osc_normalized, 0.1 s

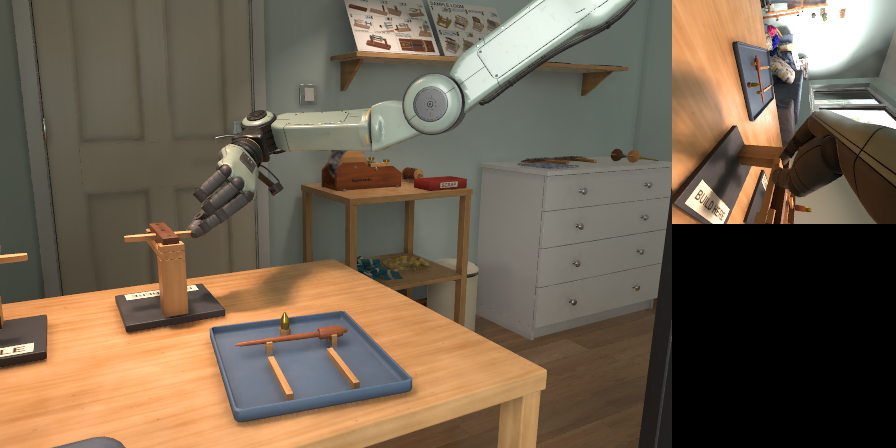R 777 -100 934, 69 34 -64, -34 93 12, 1, tips 20 44 148, 21 73 150, 9 54 75, -14 51 67. Base. Camera 641 797 1124, -10 -97 -20, -99 10 0

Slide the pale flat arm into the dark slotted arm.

[0.000, 0.000, 0.000, 0.000, 0.000, 0.000, 1.00, 0.000, 0.000, 0.000, 0.000, 0.000, 0.000, 0.000, 0.000, 0.000, 0.000, 0.000, 0.000, 0.000, 0.000, 0.000]
